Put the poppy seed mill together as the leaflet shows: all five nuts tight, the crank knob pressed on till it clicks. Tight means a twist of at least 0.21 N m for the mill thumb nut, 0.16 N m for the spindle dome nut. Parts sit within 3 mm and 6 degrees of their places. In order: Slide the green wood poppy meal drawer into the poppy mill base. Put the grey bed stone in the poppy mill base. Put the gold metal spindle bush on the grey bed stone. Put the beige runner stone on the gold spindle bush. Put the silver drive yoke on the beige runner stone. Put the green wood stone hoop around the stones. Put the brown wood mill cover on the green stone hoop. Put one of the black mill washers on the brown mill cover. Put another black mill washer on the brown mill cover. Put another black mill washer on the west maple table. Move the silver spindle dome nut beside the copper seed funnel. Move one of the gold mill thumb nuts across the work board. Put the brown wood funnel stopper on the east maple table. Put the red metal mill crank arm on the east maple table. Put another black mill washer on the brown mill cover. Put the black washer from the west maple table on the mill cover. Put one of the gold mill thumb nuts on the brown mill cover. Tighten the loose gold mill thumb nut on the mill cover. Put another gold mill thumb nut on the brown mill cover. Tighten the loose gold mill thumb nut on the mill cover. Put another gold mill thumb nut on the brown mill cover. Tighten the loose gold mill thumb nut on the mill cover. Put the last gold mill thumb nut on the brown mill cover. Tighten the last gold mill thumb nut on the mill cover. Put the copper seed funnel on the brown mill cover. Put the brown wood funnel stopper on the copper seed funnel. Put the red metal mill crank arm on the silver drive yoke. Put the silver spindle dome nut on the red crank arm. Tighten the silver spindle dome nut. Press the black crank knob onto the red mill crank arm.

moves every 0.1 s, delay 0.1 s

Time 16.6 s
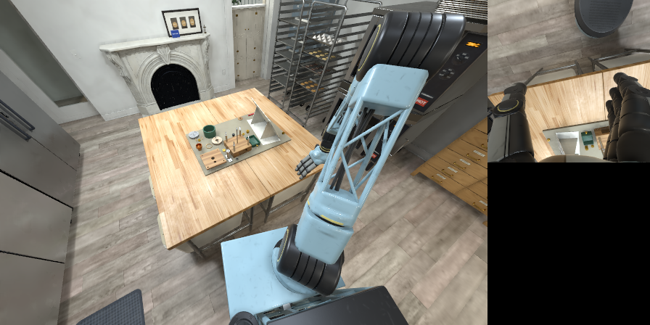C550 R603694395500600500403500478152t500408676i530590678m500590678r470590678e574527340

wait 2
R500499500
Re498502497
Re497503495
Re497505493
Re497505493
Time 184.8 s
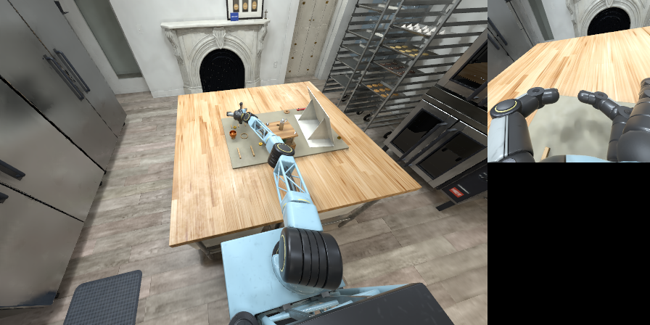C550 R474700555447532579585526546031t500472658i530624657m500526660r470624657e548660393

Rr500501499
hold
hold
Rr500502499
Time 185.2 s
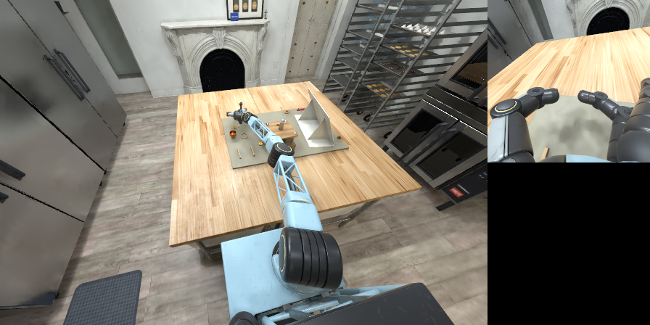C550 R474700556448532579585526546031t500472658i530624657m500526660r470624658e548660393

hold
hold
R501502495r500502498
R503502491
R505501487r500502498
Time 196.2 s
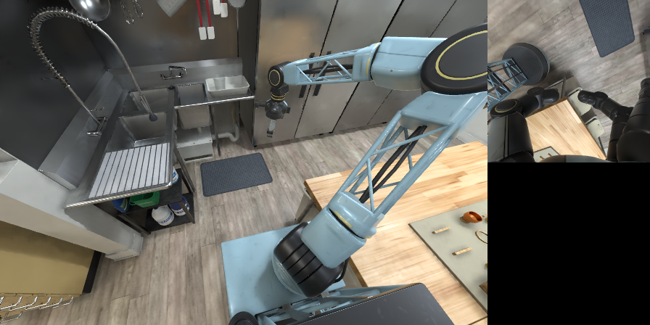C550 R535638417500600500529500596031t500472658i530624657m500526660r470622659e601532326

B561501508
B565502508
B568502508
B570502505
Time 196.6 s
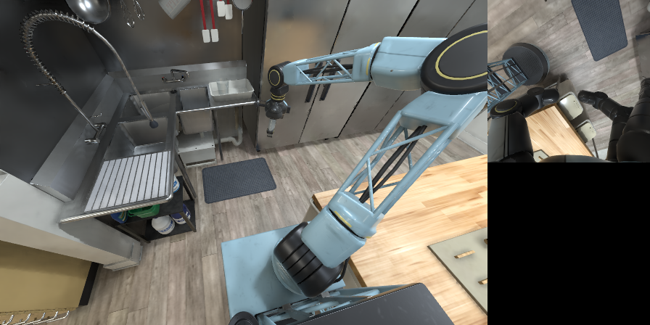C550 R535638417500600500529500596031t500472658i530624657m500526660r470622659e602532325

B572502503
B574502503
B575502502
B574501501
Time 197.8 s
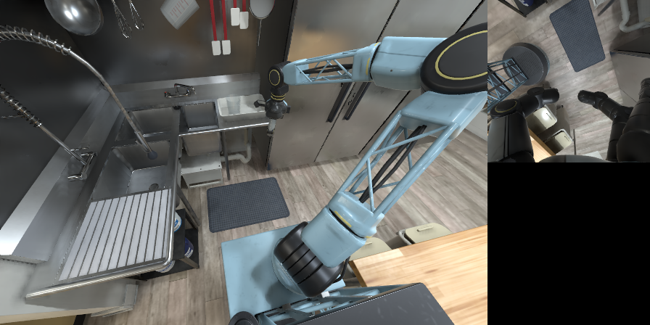C550 R535638417500600500529500596031t500472658i530624657m500526660r470622659e601532325

B543500499
B537500499
B530500500
B523500501
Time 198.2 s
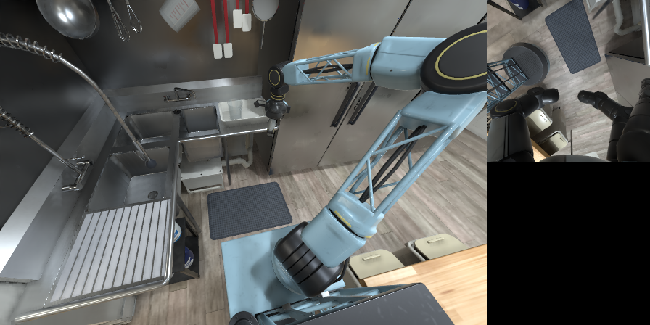C550 R535638417500600500529500596031t500472658i530624657m500526660r470622659e601532327

B515500500
B508500501
hold
hold
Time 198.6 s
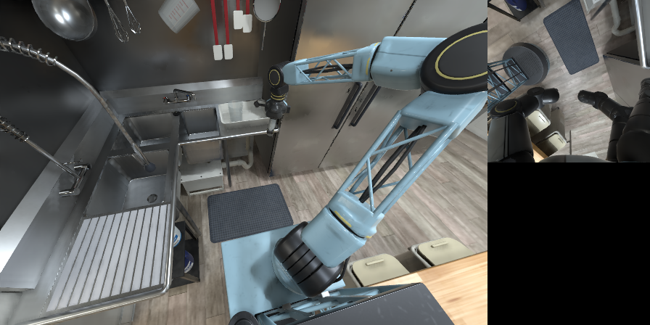C550 R535638417500600500529500596031t500472658i530624657m500526660r470622659e601532328

hold
hold
hold
hold
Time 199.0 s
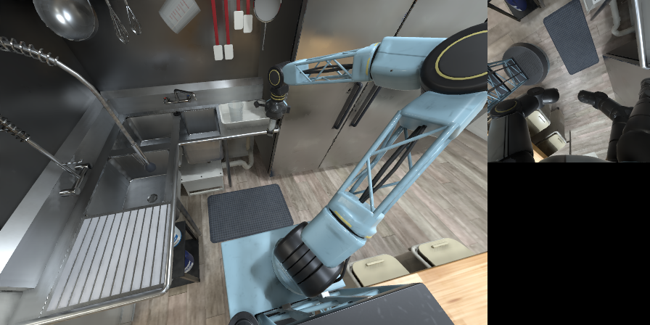C550 R535638417500600500529500596031t500472658i530624657m500526660r470622659e601532328

hold
hold
B501500498
B504500494
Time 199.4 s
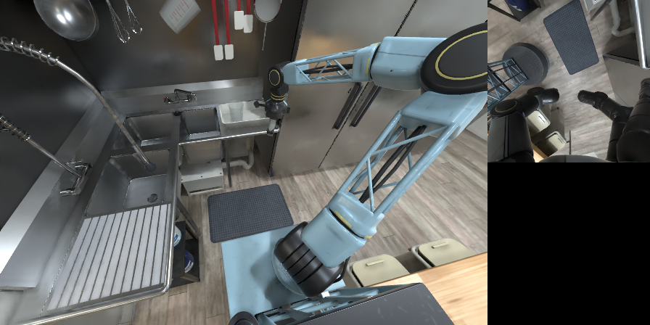C550 R535638417500600500529500596031t500472658i530624657m500526660r470622659e601532329

B508500488
B513500481
B518500475
R501500501 B522499468
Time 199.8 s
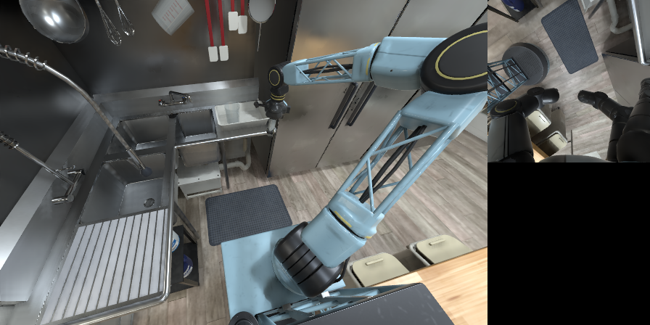C550 R535638417500600500529500596031t500472658i530624657m500526660r470622659e600532328

B526499461
R502500500 B530499457
B534498452
B538498446
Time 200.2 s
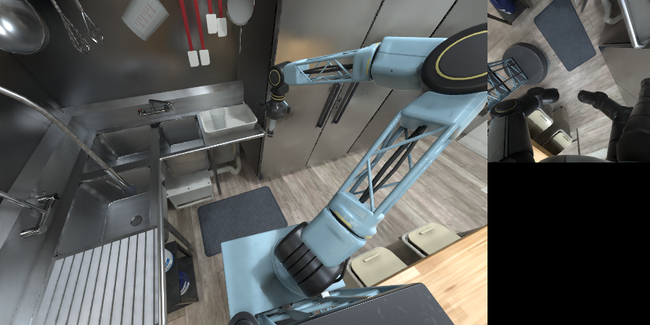C550 R536638417500600500529500596031t500472658i530624657m500526660r470622659e600532328

B542498443
B545497439
B548497433
B550497431
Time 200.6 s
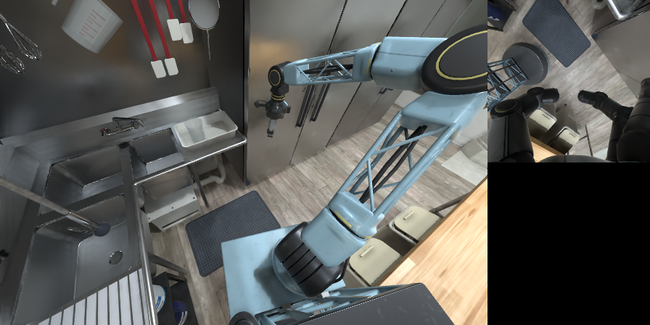C550 R536638417500600500529500596031t500472658i530624657m500526660r470622659e600532327

R501500500 B552496428
B554496424
B556496423
B558496422
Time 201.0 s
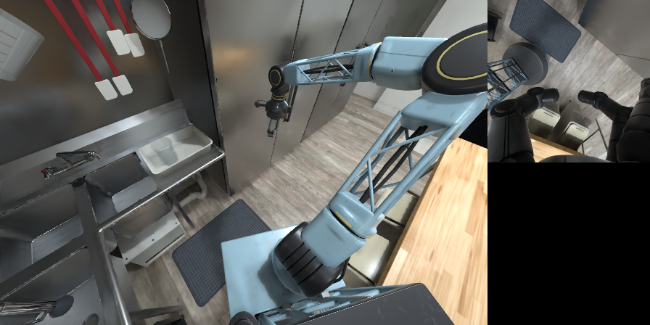C550 R536638417500600500529500596031t500472658i530624657m500526660r470622659e599532327

B560495419
R482509511 B560495418
B560496419
B560495416
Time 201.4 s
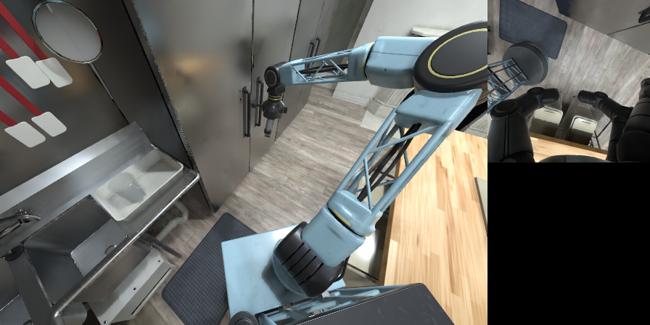C551 R530640416500600499529501596031t500472658i530624657m500526660r470622659e590533327

B558495417
B557495421
B556496424
B555496425
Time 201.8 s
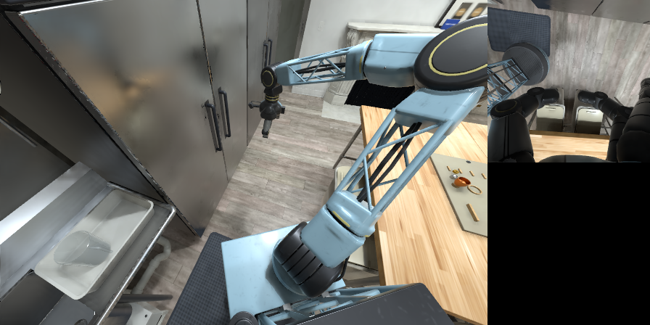C550 R528639415500600501529499596031t500472658i530624657m500526660r470622659e587532327

B553496427
B551496429
B548496433
B545496438
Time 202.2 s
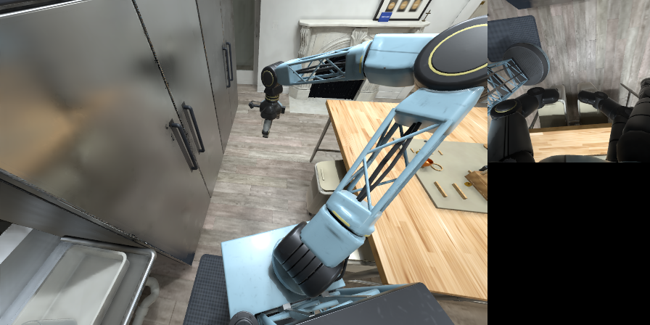C551 R527640415500600500529500596031t500472658i530624657m500526660r470622659e585532326

B543497443
R499502501 B540497448
B536497451
B532498457
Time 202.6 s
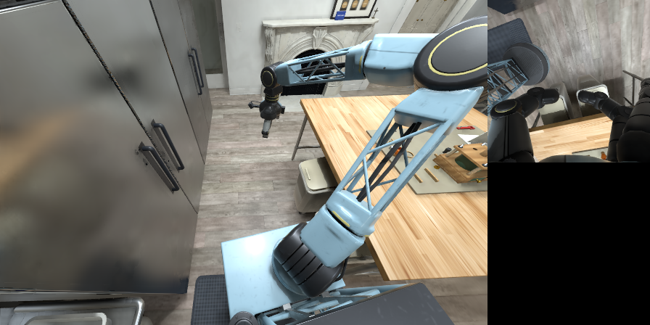C551 R527640414500600500529500596031t500472658i530624657m500526660r470622659e587532326

B528498464
R507499496 B524498469
B520499475
B515499482
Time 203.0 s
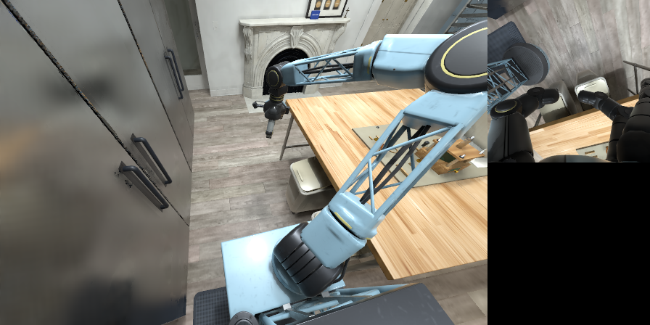C551 R536639411501600500529500596031t500472658i530624657m500526660r470622659e602530318

R509498495 B510499486
R497499497 B506499491
hold
B504499498
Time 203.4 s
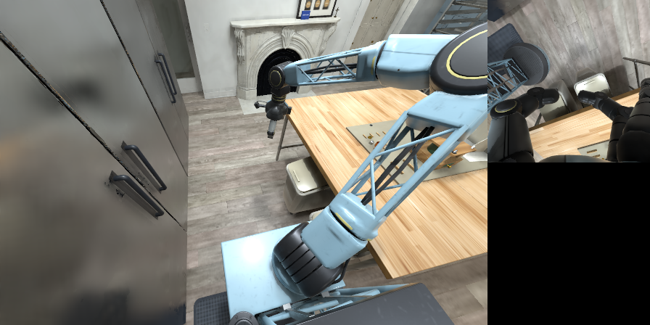C551 R534639412499600500529500596031t500472658i530624657m500526660r470622659e597531320

B510499498
B518499499
B524499503
B529499506
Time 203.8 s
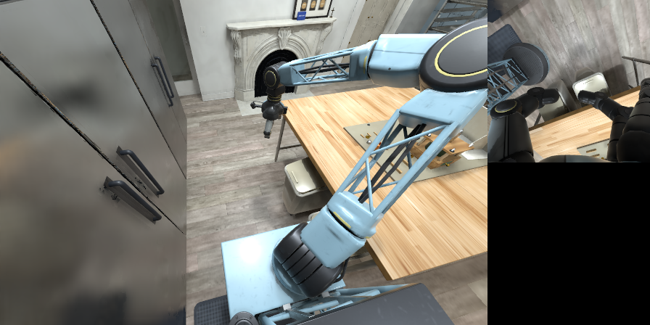C551 R529639414499600500529500596031t500472658i530624657m500526660r470622659e589531324

B535500509
B541500511
B547500509
B552501508
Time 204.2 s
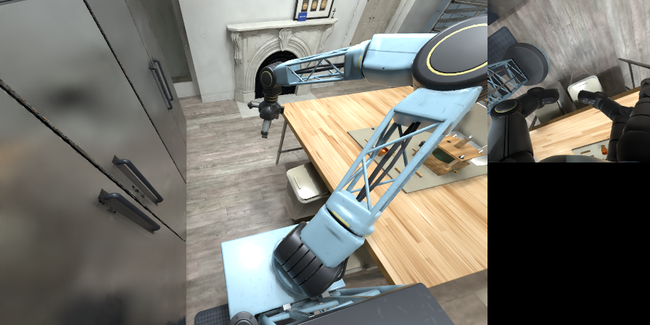C551 R527640414500600500529500596031t500472658i530624657m500526660r470622659e588532325

B556501510
B560501508
B564501506
B568502506
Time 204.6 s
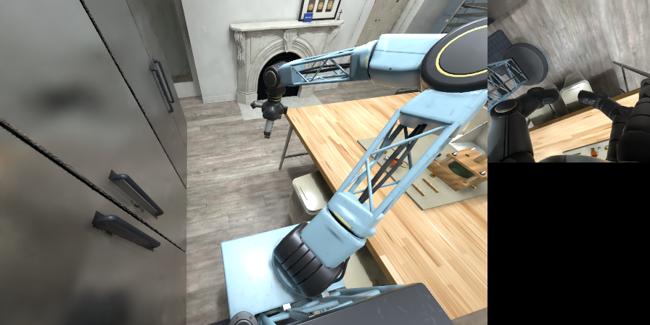C551 R532640412501600500529500596031t500472658i530624657m500526660r470622659e599531319

B571502505
B573502503
B574502501
B575502500
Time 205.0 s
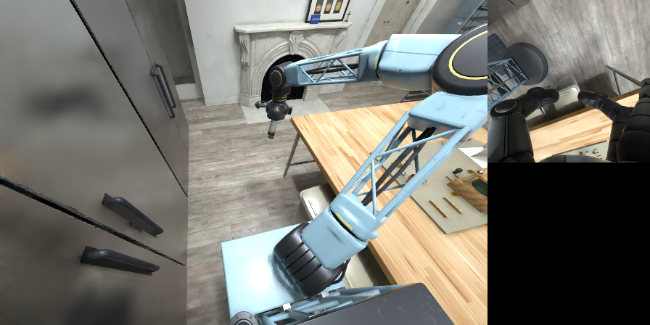C551 R536639412500600500529500596031t500472658i530624657m500526660r470622659e601530315

B575501499
B576501498
R500505507 B576501499
B574501499
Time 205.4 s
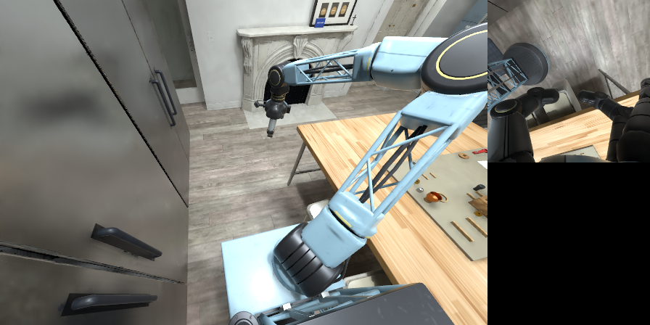C551 R535639416500600499529501596031t500472658i530624657m500526660r470622659e601532322

B571501499
B569501499
B567501498
B563500498
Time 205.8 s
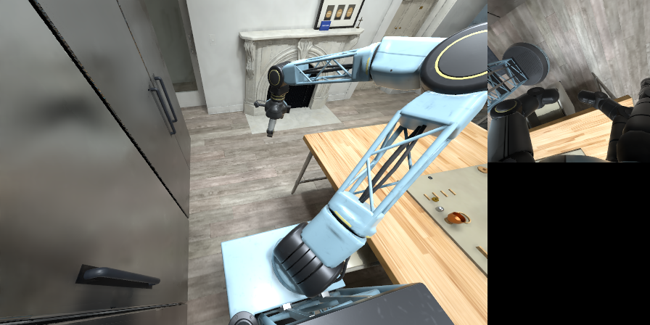C550 R535639417500600500529500596031t500472658i530624657m500526660r470622659e601532325

B559500498
B555500500
B551501501
B545501500
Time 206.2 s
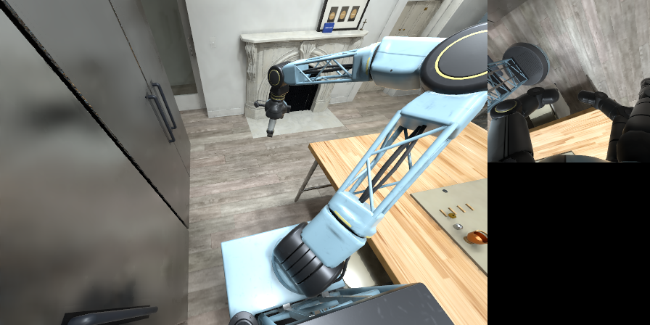C550 R535638417500600500529500596031t500472658i530624657m500526660r470622659e601532326

B540500499
B534500498
B528500500
B521500500
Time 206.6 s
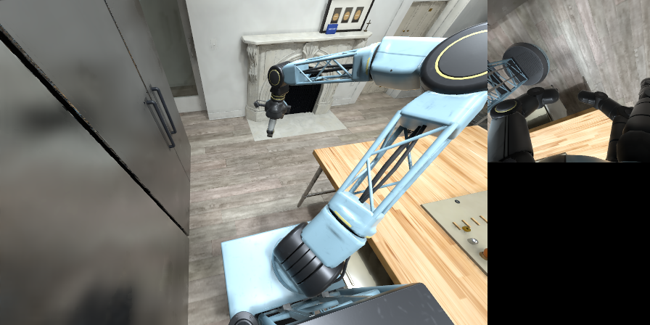C550 R535638417500600500529500596031t500472658i530624657m500526660r470622659e601532327

B515500500
B509500500
hold
hold
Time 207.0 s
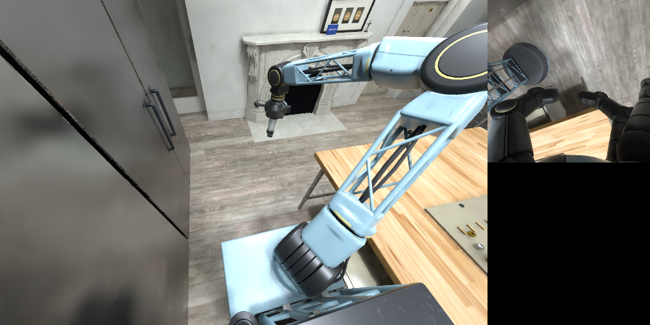C550 R535638417500600500529500596031t500472658i530624657m500526660r470622659e600532328

hold
hold
hold
hold
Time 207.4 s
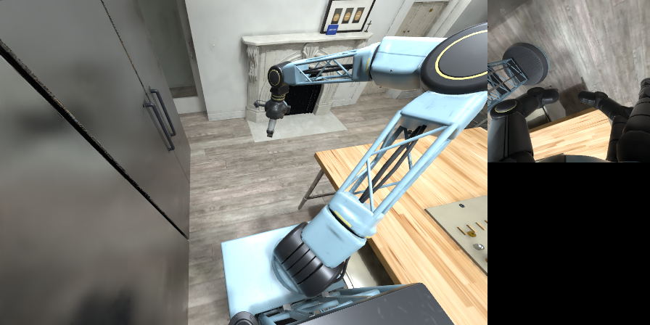C550 R535638417500600500529500596031t500472658i530624657m500526660r470622659e601532328

hold
hold
B500500499
B501500495
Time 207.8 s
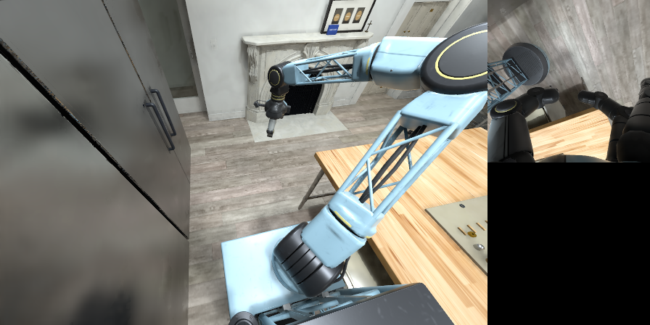C550 R535638417500600500529500596031t500472658i530624657m500526660r470622659e600532328

B501500489
B502500483
B502500477
R501500500 B503500470
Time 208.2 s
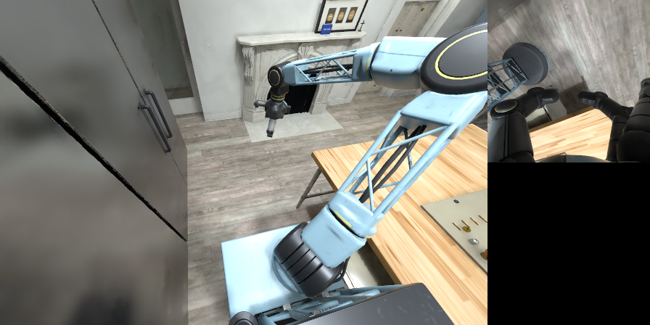C550 R535638417500600500529500596031t500472658i530624657m500526660r470622659e600532329

B504500464
B505500458
B505500453
B506500448
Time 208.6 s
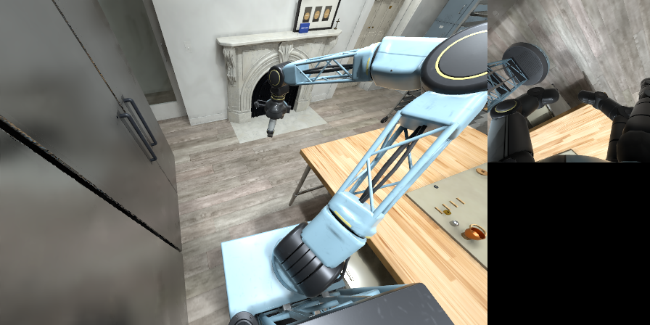C550 R536638417500600500529500596031t500472658i530624657m500526660r470622659e599532329

R501500500 B506500443
B507500438
B507500434
B508500430
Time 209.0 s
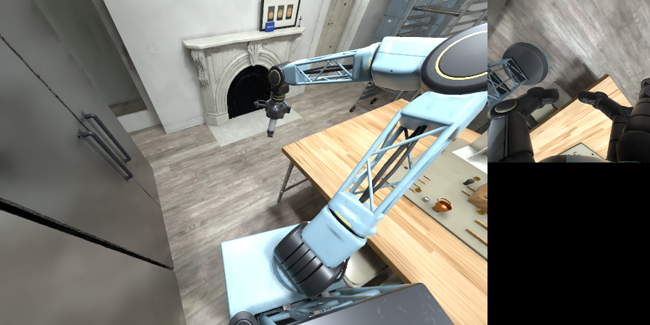C550 R536638417500600500529500596031t500472658i530624657m500526660r470622659e599532329

B508499427
R501499500 B509499424
B509499422
B509499420
